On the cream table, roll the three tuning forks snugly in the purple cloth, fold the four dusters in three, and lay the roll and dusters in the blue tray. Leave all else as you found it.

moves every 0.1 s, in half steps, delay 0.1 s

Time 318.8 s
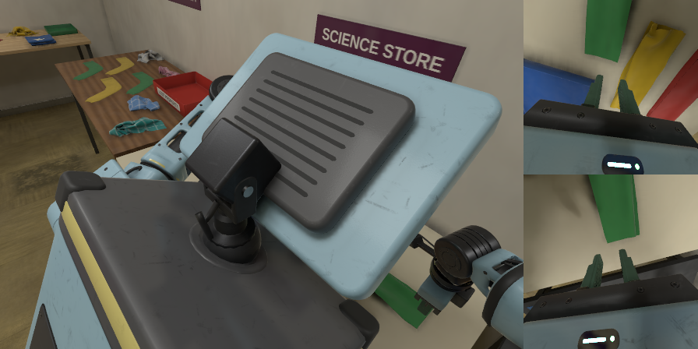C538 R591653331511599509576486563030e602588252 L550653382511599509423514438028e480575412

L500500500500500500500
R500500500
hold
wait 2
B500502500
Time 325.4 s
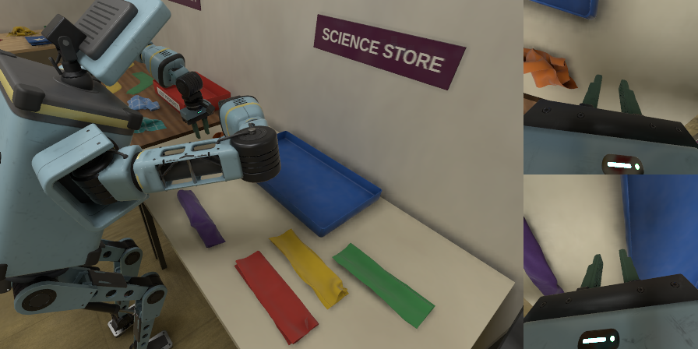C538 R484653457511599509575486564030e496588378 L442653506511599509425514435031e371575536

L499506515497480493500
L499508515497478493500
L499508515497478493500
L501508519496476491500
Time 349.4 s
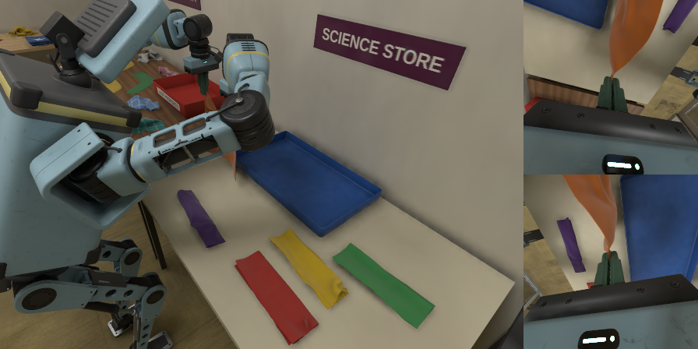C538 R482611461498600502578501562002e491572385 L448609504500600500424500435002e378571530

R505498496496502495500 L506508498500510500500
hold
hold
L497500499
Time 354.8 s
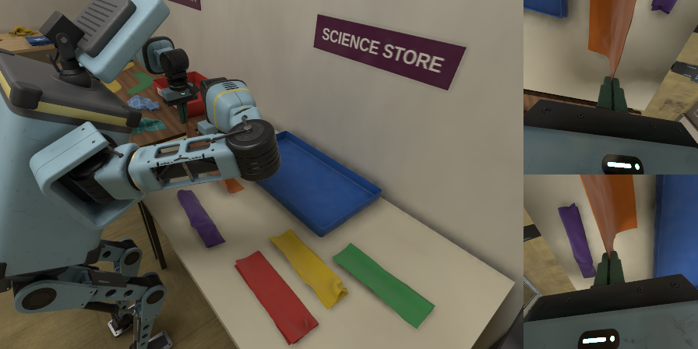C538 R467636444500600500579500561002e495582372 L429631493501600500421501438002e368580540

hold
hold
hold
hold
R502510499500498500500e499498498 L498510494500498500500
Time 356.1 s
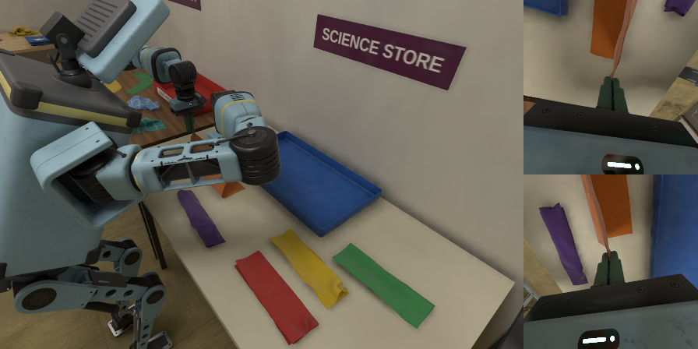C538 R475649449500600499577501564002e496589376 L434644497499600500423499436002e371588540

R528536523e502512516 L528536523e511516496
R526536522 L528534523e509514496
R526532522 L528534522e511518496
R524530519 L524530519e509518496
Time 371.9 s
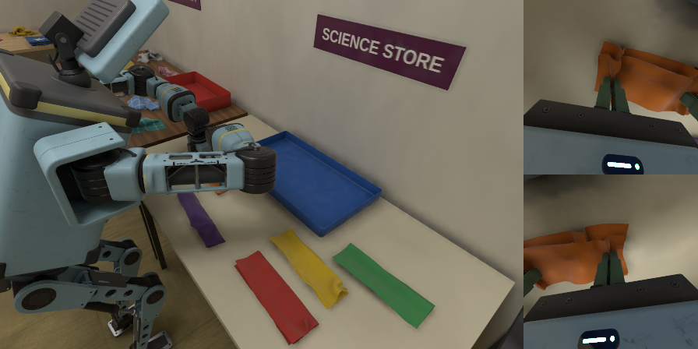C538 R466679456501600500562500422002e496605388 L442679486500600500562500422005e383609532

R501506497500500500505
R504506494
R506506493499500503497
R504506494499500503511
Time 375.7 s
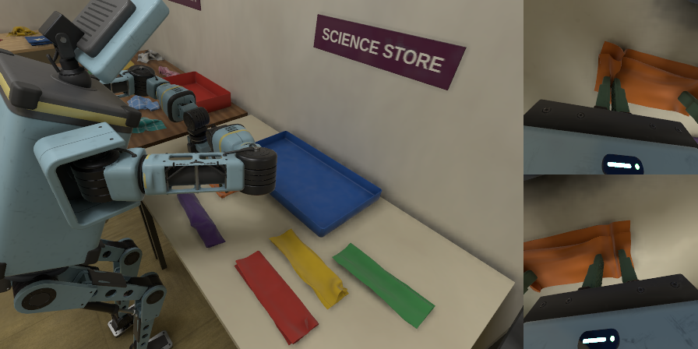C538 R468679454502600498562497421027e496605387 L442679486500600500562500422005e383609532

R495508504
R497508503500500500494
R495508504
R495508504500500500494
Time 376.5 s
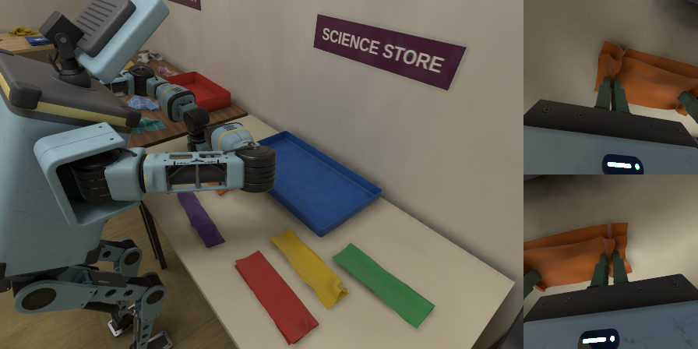C538 R466679456502600499562498421009e496606389 L442679486500600500562500422005e383609532

R496508506
R495508504501500502497
hold
R498506501
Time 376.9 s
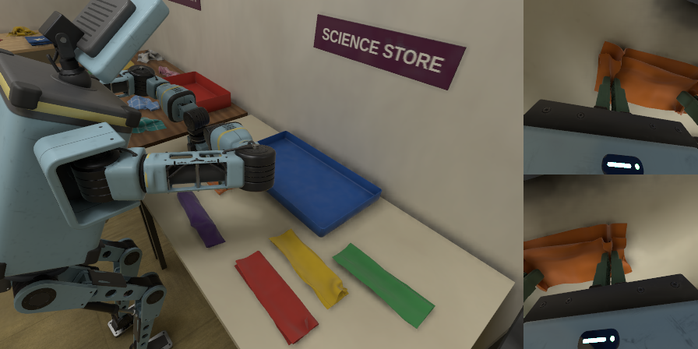C538 R465679457502600499562498421004e496606390 L442679486500600500562500422005e383609532

R498508501498500501500
hold
R500508500500500500504
hold
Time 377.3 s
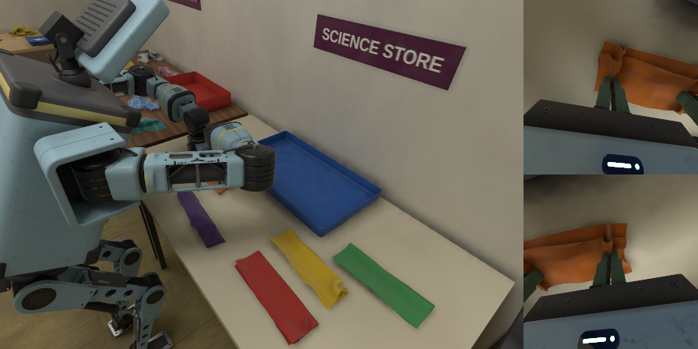C538 R465679457502600498562497421005e496606390 L442679486500600500562500422005e383609532

hold
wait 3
R498498501505500507500 L500498500495502498500
R497486503511500511500 L501488497488502492500
R496474506517500515500 L504476494482500487500
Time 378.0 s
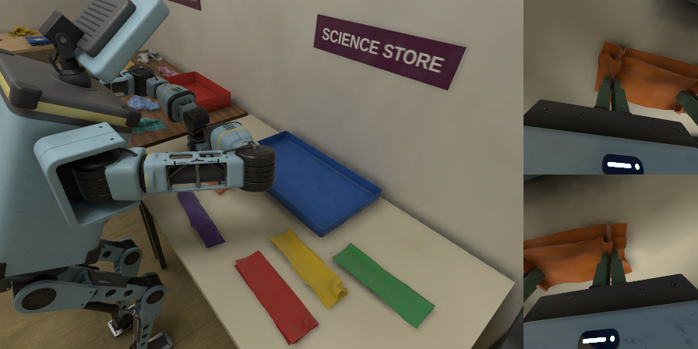C538 R465679457500600501562501421004e496606388 L442678486502600497562497421005e381609534

R494464507520500518500 L505466492479500484500
R494458507525500520500 L507460491476500481500
R493454509525500520500 L507456491475500480500
R497454508518500514500 L506454493482500486500
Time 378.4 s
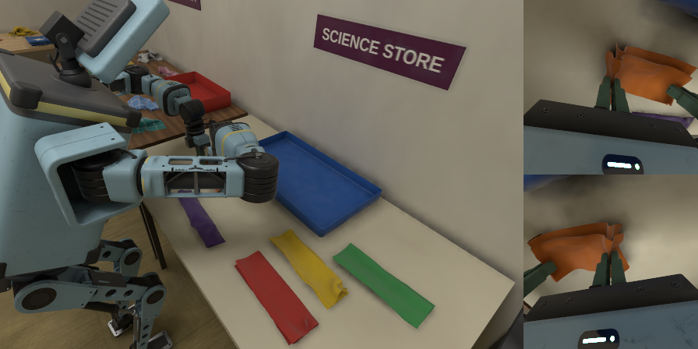C538 R464669459485597519560524424004e497606377 L444669484516597480559474424005e373610540

R498454505510500509500 L504454499489500494500
R501456504507500506500e502478489 L504454500492500497500e493478505
R503456503 L504458500495500498500
R503464503503500501500 L505464502497500497500
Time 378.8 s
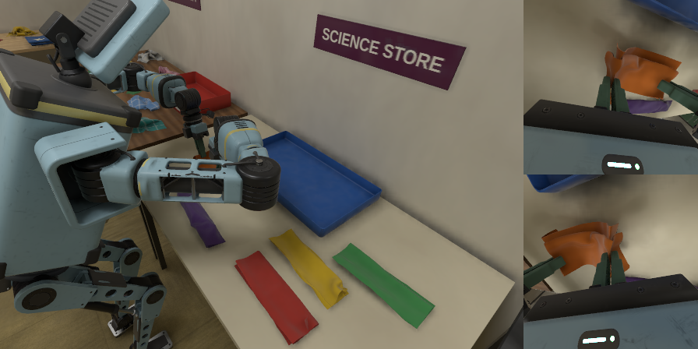C538 R464661460480595524559531425004e497602373 L445661484519595474558467426005e370606541

R503474503501500502500 L503474503
R501486502 L503486501
hold
R500500500 L500500500
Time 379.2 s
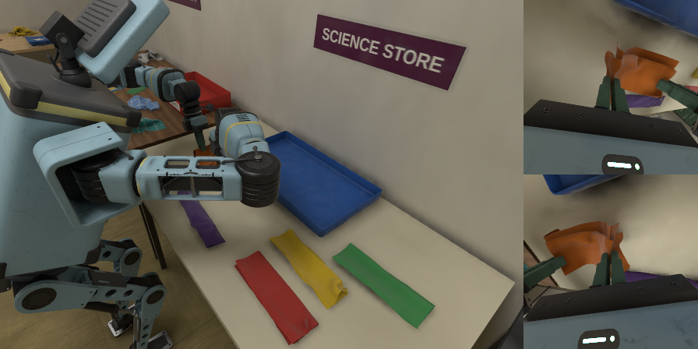C538 R464656460480595525558532425004e497601373 L445656484520594473558466426005e370605541

hold
R503500501 L503498501
R516494502502500499500 L516494502501500497500
R533490507503500497500 L531488507503500497500
R546486508505500496500 L544486509502500495500
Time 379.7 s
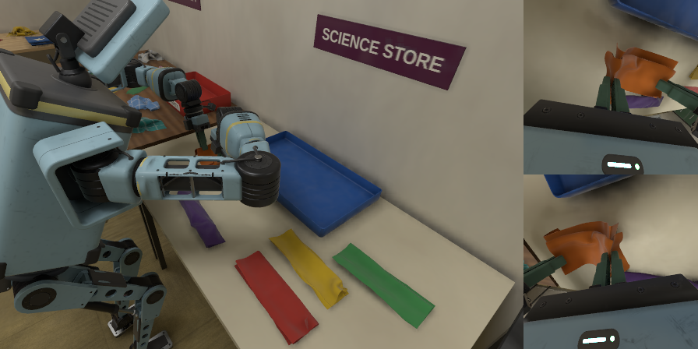C538 R468655461481595526559532426004e497600372 L449655485521594474558466425005e372604540

R551486510505500496500 L553486510502500495500
R558486512504502494500 L560488511504500494500
R563488514504502494500 L564488512504500494500
R565492514504500494500 L564492512504500494500e537490473
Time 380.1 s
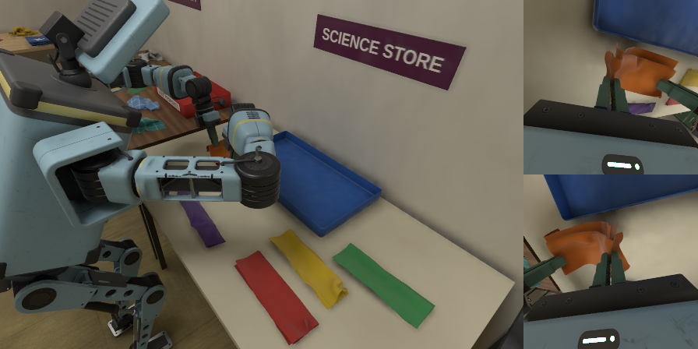C538 R480652463484594529559532426004e497600371 L461652487525594476556466425005e379603536

R564498512 L564496512e536492471
R572502513503500497500e500498506 L572502513502500495500e542498465
R577506516e501500513 L579506515
R577510516503500497500e500504517 L580508514503500497500
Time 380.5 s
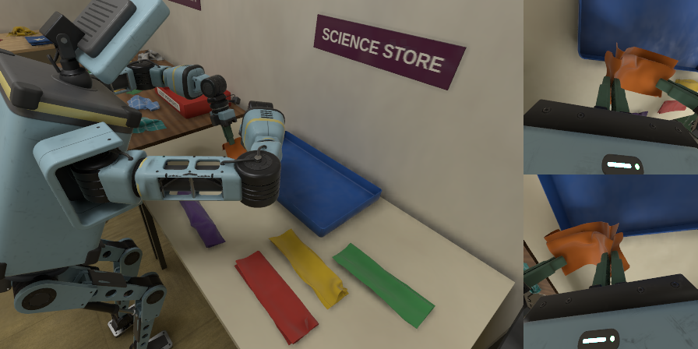C538 R495652466486594530560532427004e497600373 L476652490527594477555466424005e389603528

R572514515 L575512512503500497500
R557516510503502497500 L558516512505498496500
R538522505500502496500 L536522510
R522530502495500491500 L516530509507500502500
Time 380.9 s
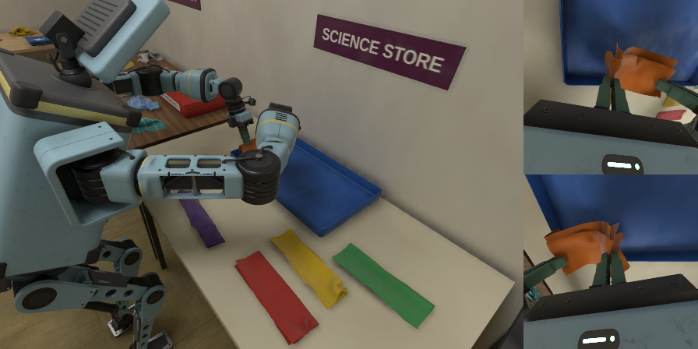C538 R507656468488594531561532427004e497602376 L488655493528594479555467424005e397604517

R511540502490500491500 L507540508511500506500
R505544502488502490500 L503544507514498508500
R504540500490502491500 L500540506512498508500
R502524499493502494500 L499522503
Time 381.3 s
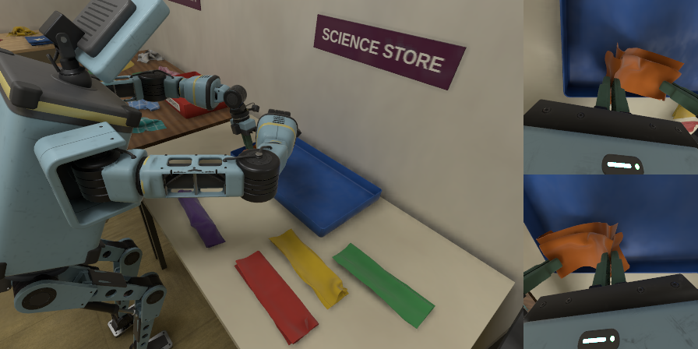C538 R509665468495597523562521424004e497604381 L489665494522597488557477421005e401607512

L498508501
hold
L500500500
hold
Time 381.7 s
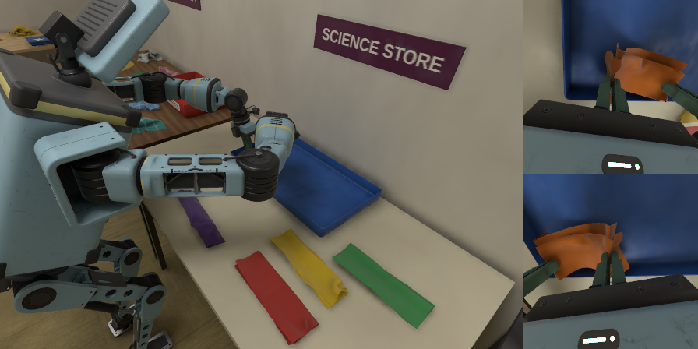C538 R509665468496597523562520424004e497604381 L489665494522597488557477421005e401607512

hold
R501506497498500494500 L501506502507498502500
R503512497494500490500 L499514503514498503500
R505518496491502486500e499492515 L499518503517498504500
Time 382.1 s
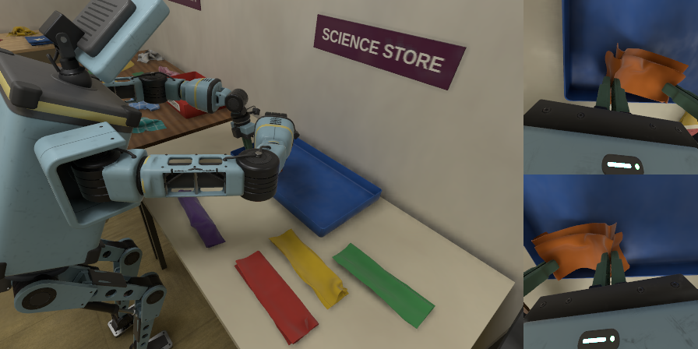C538 R510666468500598521562516424004e497604382 L489666494521598493558482421005e402607510

R505520496490502485500 L500518504517496506500
R503518497490502485500 L498518505517496506500
R503514497491502486500 L498516505516498507500
R503512497491504488500 L498514505514498508500
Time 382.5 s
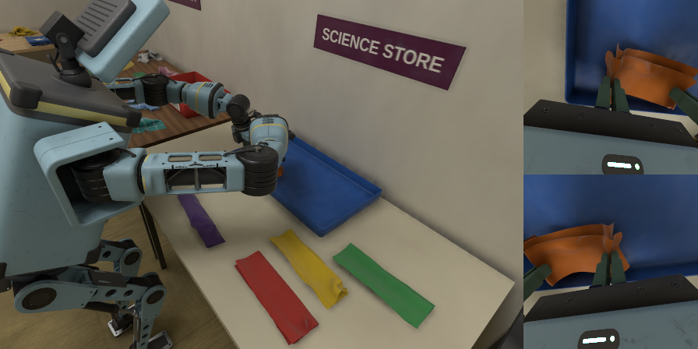C538 R510670467510599513562504422004e497603385 L489670495517598505561494421005e404607505

R503510497492502490500 L497510503511498506500
L498506501508498503500
R500502500497500499500
hold
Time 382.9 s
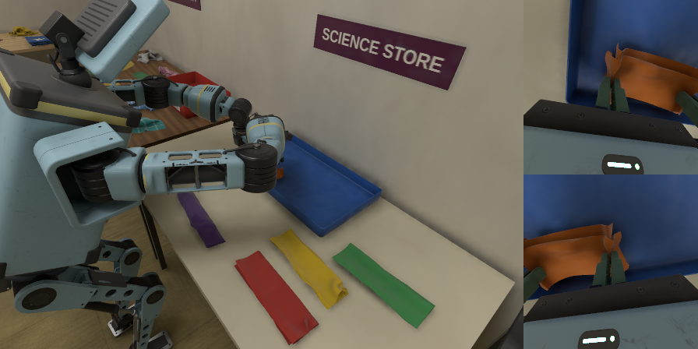C538 R511672467515598509561498421004e496603387 L488672496513598511562501421005e406607502

hold
hold
R499504498 L498504501
R499510498 L498508501
R497514499 L497514499
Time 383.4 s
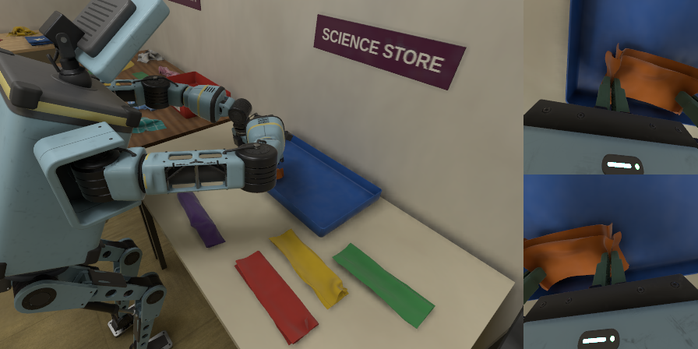C538 R511673467515599509561498421004e496604387 L488673496513598511562501421005e406608503

R497514499 L499514498
R497514499500502500500 L497514499499500498500
R499514498 L497512499
R497512499 L497512499
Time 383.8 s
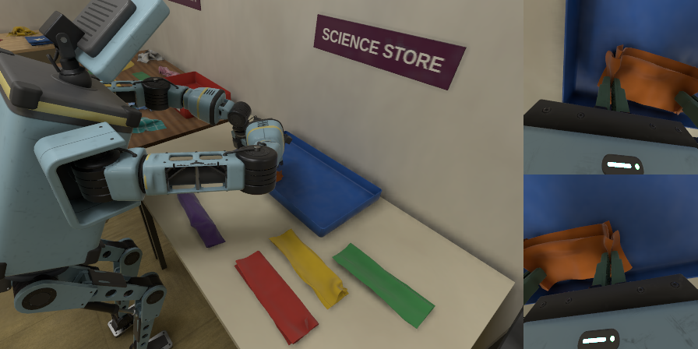C538 R510676466515598509561498420004e496605387 L488675495514598511562500421005e405610503

R497510499 L498510501
hold
L500502500
hold
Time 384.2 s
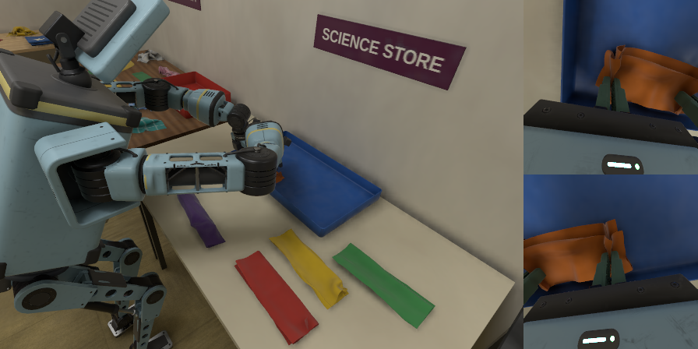C538 R510677466515599509561498421004e496606387 L487677495514598511562500421005e405610503

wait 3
R500502500
L500502500
R500504500 L500504500
R503504501
R503504501 L501504502
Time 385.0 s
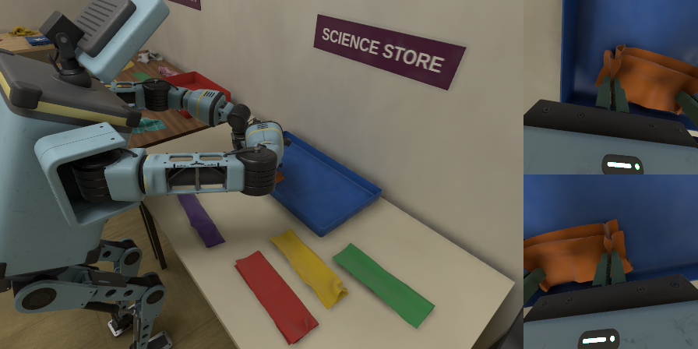C538 R510677466515599509561498421004e496606387 L487677495514598511562500421005e405611503

R500504500500500500510 L501502502500502500510
R500504500500500500506 L500502500500502500505
R501502497500500500509 L498500501500500500503
R503500497 L497498503
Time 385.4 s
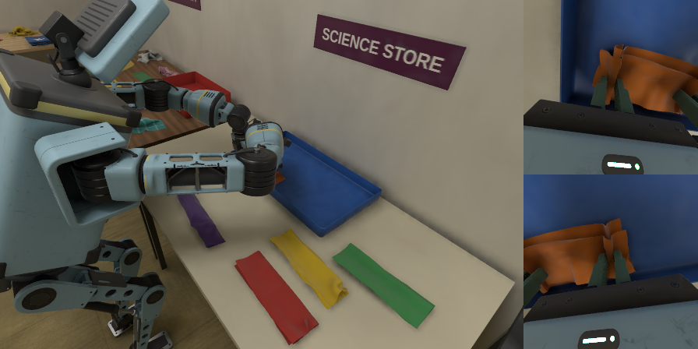C538 R510678466515599509561498421015e496606387 L487678495514598511561500421014e405611503

R504498494500500500507 L498496505500500500505
R506498493 L498498505
R504498494500500500506 L495498504500500500505
R504500494 L495500504
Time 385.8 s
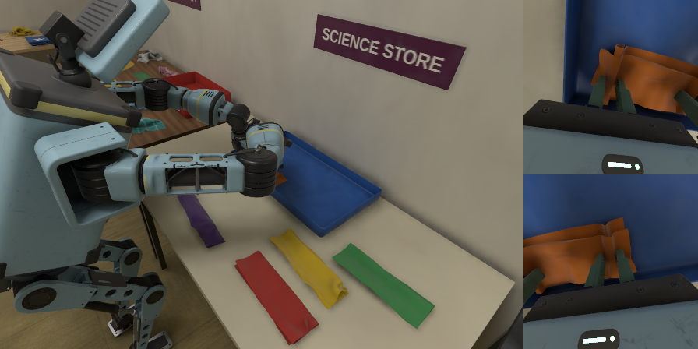C538 R511678465515599509561498421027e496606386 L487677497514598511561500421024e404610505

R505502496500500500506 L498502505500500500505
R505504496 L498504505
R505504496500500500506 L496504506500500500505
R506504493 L496504506
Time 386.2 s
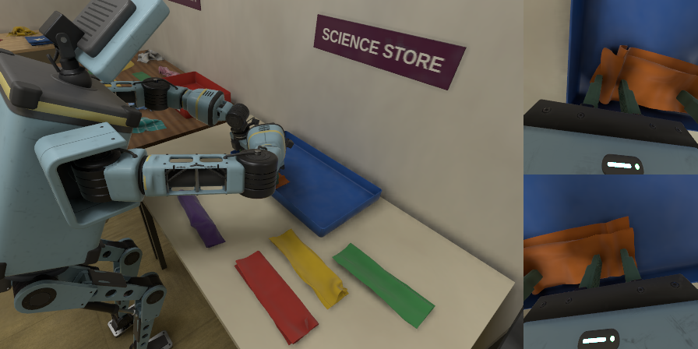C538 R512678464515599509561498421039e496606385 L486677497514598511561500421034e403611506

R506506493500500500505 L498504505500500500505
R506506493 L498504505
R505504492 L498506505
hold
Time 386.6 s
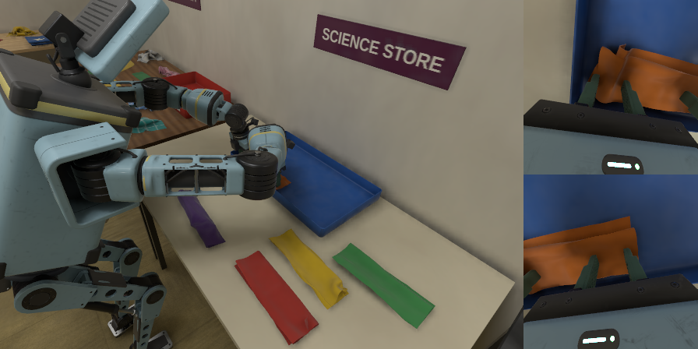C538 R513678463515598509561498421044e496607384 L485678499514598511561500421039e403611507

R501506497 L499504503
R502506499
hold
hold
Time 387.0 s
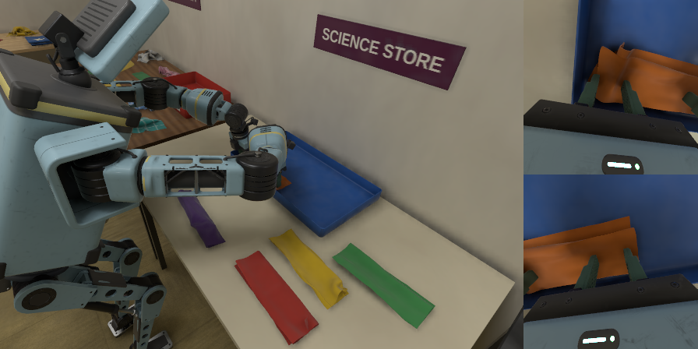C538 R513678463515598509561498421044e497607383 L485678499514598511561500421039e403611507

R501488497 L500486500
R501468497 L500466500
R500452500 L500452500
R498448501 L498448501
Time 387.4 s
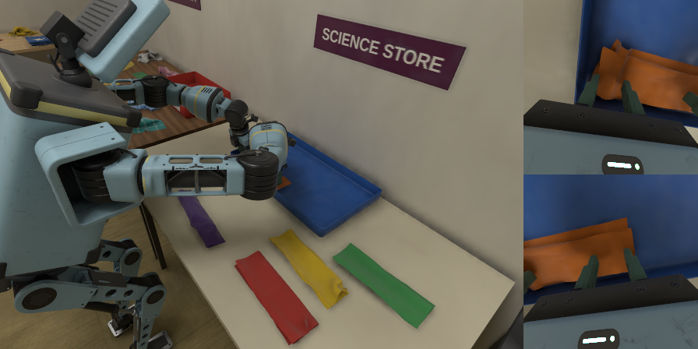C538 R513672462515598509561498421044e497604382 L485672499514598511561500421039e402608509

R496450495 L494448500499500503500
R493450488498500501500 L489452498497500503500
R486452475497500503500 L478454498497500503500
R481452467496500506500e501472470 L470454499496500506500e486468525
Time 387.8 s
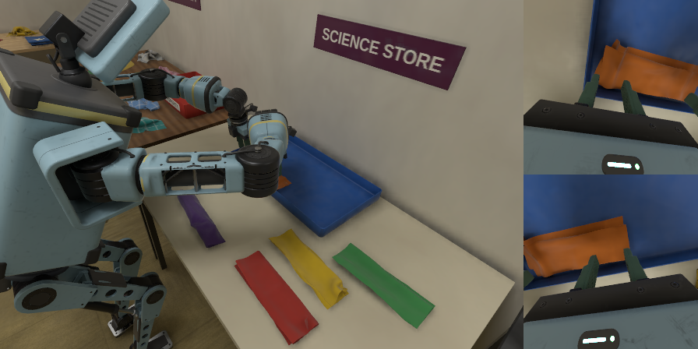C538 R512661460514599508561498421044e497600379 L482661499513599509561500421039e401603512

R476456460497500508500 L463456499497500508500
R475460458497498508500 L461460498495498508500
R477470462497498508500 L464468497494498507500
R481478469496500506500 L471476498496500506500
